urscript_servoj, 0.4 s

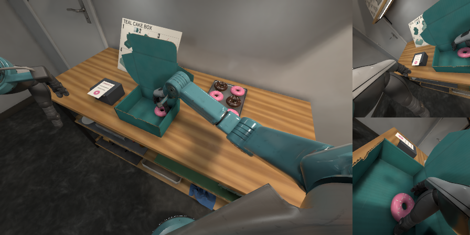R joints 49 16 -34 82 25 -71 15, 620 -139 37, 0 0 -100, 96 28 0, 96, tips 15 -10 124, 21 101 125, 4 101 125. L joints 108 45 -83 121 66 -89 75, 500 158 273, 0 0 -100, -100 0 0, 96, tips 15 12 123, 21 -106 124, 4 -106 125. Torso joints 268. Base. Camera 155 -28 537, 59 -24 -77, -37 -93 0
servoj([0.8466, 0.2865, -0.6003, 1.4292, 0.4284, -1.2396, 0.2655]) # right
rq_move(1) # right
set_thumb([0.015, -0.010, 0.124]) # right
set_index([0.021, 0.101, 0.125]) # right
set_middle([0.004, 0.101, 0.125]) # right
servoj([1.8765, 0.7887, -1.4459, 2.1118, 1.1523, -1.5494, 1.3058]) # left
rq_move(0) # left
set_thumb([0.015, 0.012, 0.123]) # left
set_index([0.021, -0.106, 0.124]) # left
set_middle([0.004, -0.106, 0.125]) # left
set_torso([0.268])
set_base([0.000, 0.000, 0.0000])

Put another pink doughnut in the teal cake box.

servoj([0.9009, 0.2957, -0.5757, 1.6360, 0.4496, -1.4810, 0.3385]) # right
rq_move(3) # right
set_thumb([0.015, -0.009, 0.124]) # right
set_middle([0.004, 0.102, 0.125]) # right
set_base([0.000, 0.000, -0.0001])
